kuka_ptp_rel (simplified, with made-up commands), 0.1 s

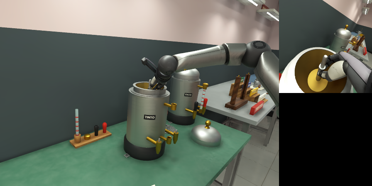R joints 144 43 31 94 75 75 -35, 585 -342 305, 55 -4 -83, -5 -100 1, 13, tips 13 26 105, 20 51 106, 6 51 105, -9 35 47. Torso joints 695. Base. Camera 279 382 525, 43 -86 -29, -88 -46 7

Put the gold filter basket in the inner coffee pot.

GRIP(16.0)
SET_thumb({thumb_x 0.0, thumb_y -3.2, thumb_z 0.6})
SET_index({index_x 0.2, index_y 2.8, index_z 0.7})
SET_middle({middle_x 0.6, middle_y 2.0, middle_z 0.5})
